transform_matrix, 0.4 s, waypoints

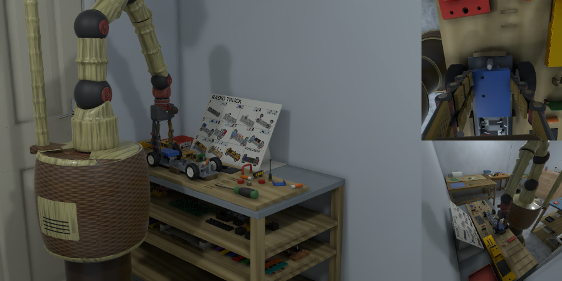R 453 -4 94, -1 -1 -100, 95 -31 -1, 57. Camera -1469 -1260 697, 85 46 -25, 47 -88 -1
matrix: 0.313 0.950 -0.009 0.453 0.950 -0.314 -0.009 -0.004 -0.012 -0.006 -1.000 0.094; gripper: 0.057

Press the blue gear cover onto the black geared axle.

matrix: 0.313 0.950 -0.006 0.453 0.950 -0.313 -0.008 -0.005 -0.010 -0.003 -1.000 0.084; gripper: 0.048
